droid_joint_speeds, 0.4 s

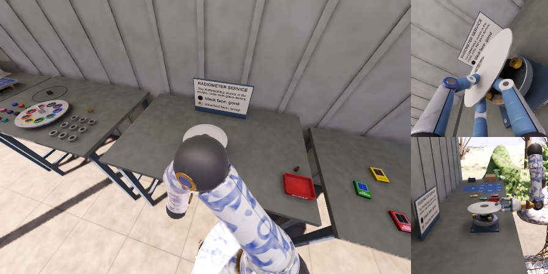R joints -67 38 9 134 -105 94 -11, 387 309 142, 100 -1 0, 0 -2 -100, 0, tips 0 -6 145, 3 6 145, -3 6 144. Torso joints 500. Base. Head 17 48. Camera 15 173 673, 64 19 -74, 29 -96 0

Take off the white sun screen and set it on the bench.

[-0.02, 0.01, 0.02, -0.04, 0.03, 0.01, -0.04, 0.64, 0.000, -0.003, 0.001, -0.001, 0.001, -0.003, 0.000, 0.000, 0.000, 0.000, 0.000, 0.000, 0.000, 0.00, 0.00]
